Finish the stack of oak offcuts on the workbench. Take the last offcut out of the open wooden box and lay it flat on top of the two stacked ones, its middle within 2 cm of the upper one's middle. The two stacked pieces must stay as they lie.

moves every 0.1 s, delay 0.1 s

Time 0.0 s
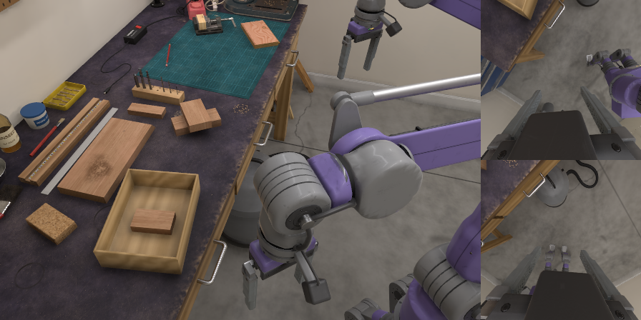C546 R574645476500600500588500547080e650592407 L512644320500600500588500548080e611584353

hold
L498501503
L494503507500499501500
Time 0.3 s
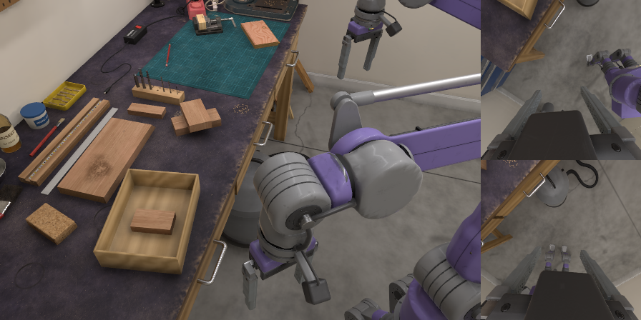C546 R574645476500600500588500547080e650592407 L511645321500600500588500548080e610584352

L486506514501496502500
L478509523502493503500
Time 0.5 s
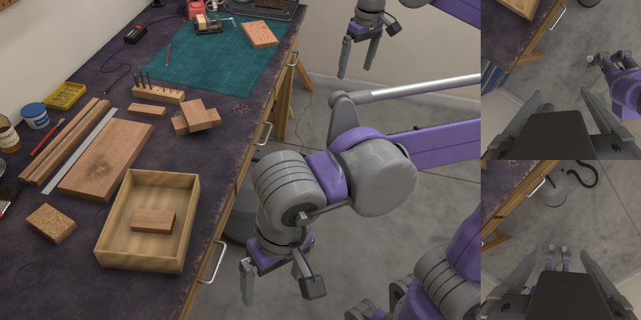C546 R574645476500600500588500547080e650592407 L510645323499600500587501549080e610584352

L471513530503490504500
L467515535504488506500
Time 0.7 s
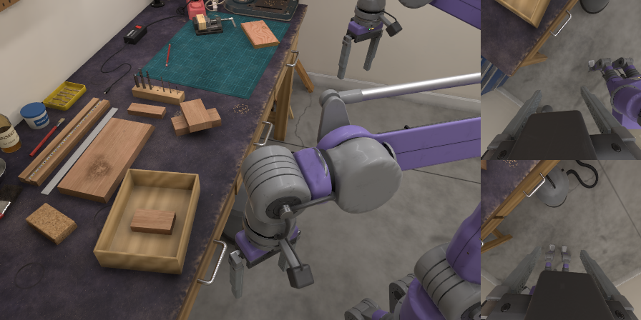C546 R574645476500600500588500547080e650592407 L503648330496600502583502556080e607583350

L466515536505486507500
L467514535505485507500
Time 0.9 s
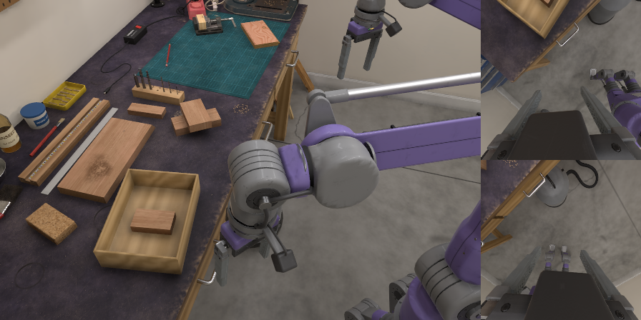C546 R574645476500600500588500547080e650592407 L497651336492600504578504562080e606583349

L468514533505485507500
L469514532505485508500
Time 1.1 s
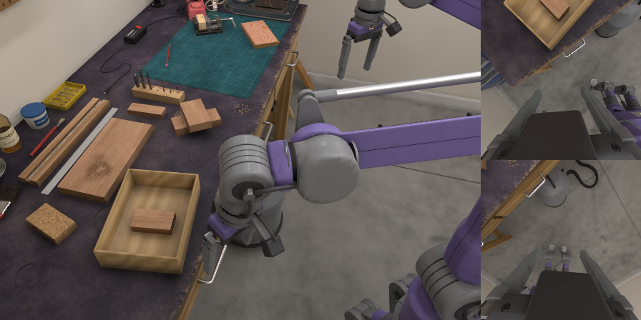C546 R574645476500600500588500547080e650592407 L488655345485599506568506573080e601583348

L470514531506485508500
L471514530506485507500
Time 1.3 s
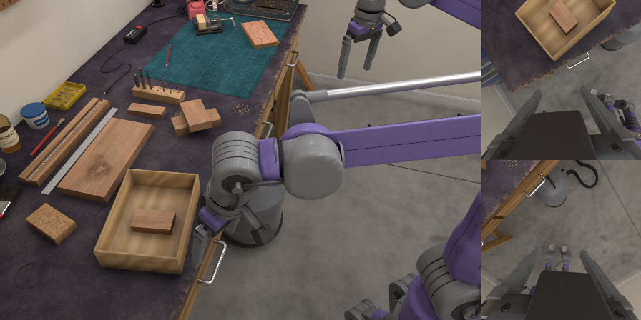C546 R574645476500600500588500547080e650592407 L482658352479597508559506580080e598583347

L471514529505485507500
L470515529505485507500
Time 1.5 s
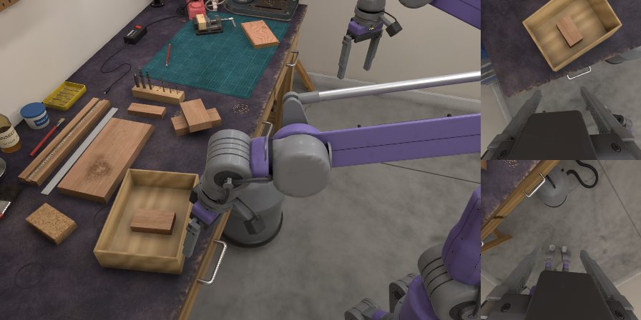C546 R574645476500600500588500547080e650592407 L477660356475596509552506585080e596583347

L470515530505485508500
L469516531505485508500
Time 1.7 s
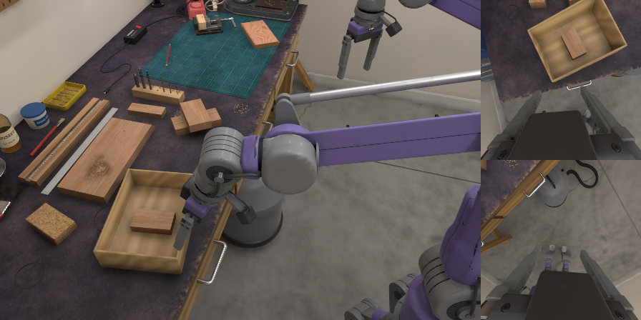C546 R574645476500600500588500547080e650592407 L470664363469595509542505591080e592583347

L468518531505485507500
L467520532505485507500
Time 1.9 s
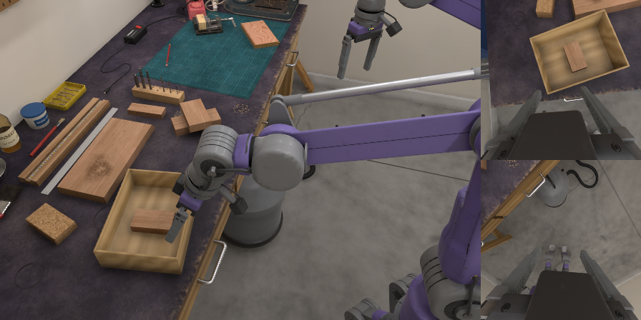C546 R574644476500600500588500547080e650592407 L463667369462592508531504595080e588584348

L467522533504487506500
L468524532504489505500
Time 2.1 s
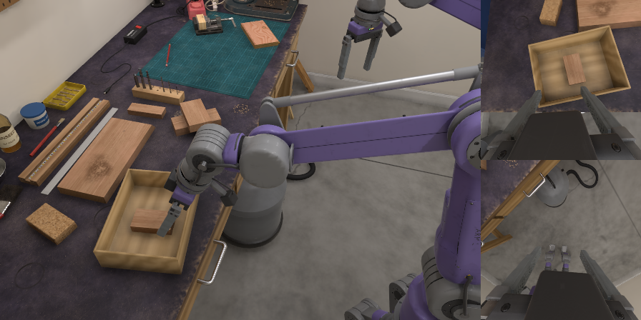C546 R574645476500600500588500547080e650592407 L456672376457590506520502598080e581585350

L471526528503492504500
L475527524501496502500
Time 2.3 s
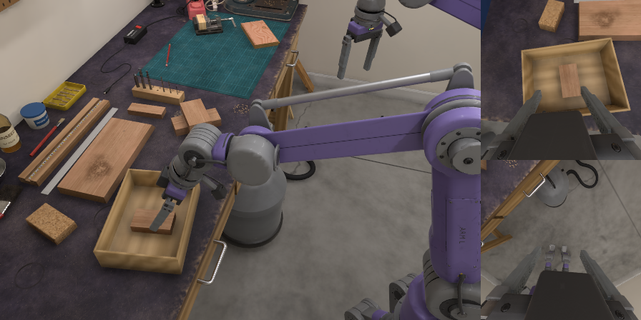C546 R574645476500600500588500547080e650592407 L449677383454588505512500599080e574588353

L483524516
L491518508
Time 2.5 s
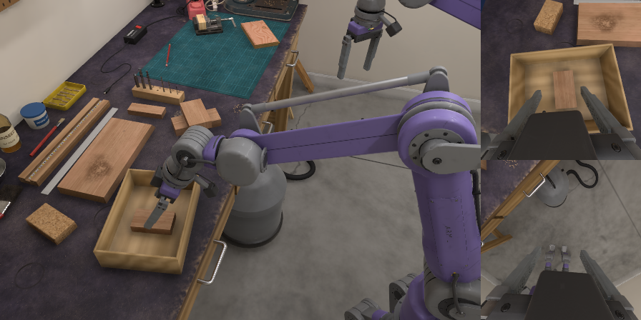C546 R574645476500600500588500547080e650592407 L444683388453588504510500599080e567591356

L496510503
hold
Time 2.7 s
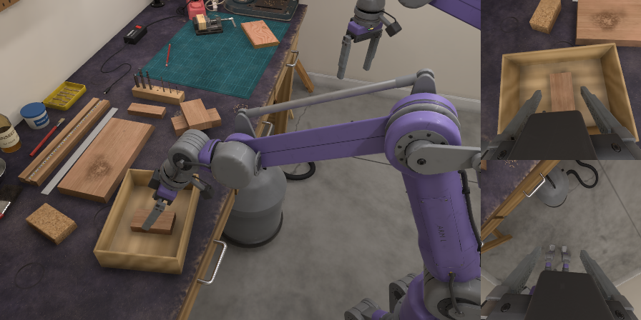C546 R574645476500600500588500547080e650592407 L443687389453588504510500599080e564593357

hold
L500500500
L500505500
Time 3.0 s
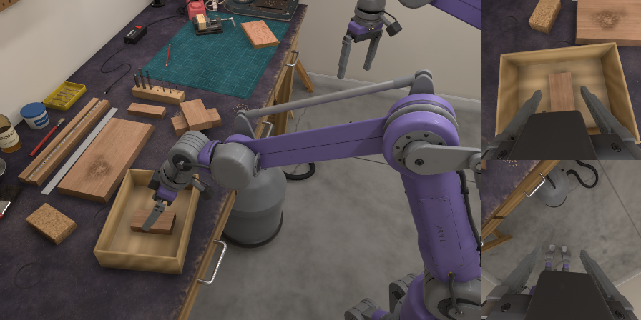C546 R574645476500600500588500547080e650592407 L443687389453588505510500599080e563593357

L499510500
L499516500
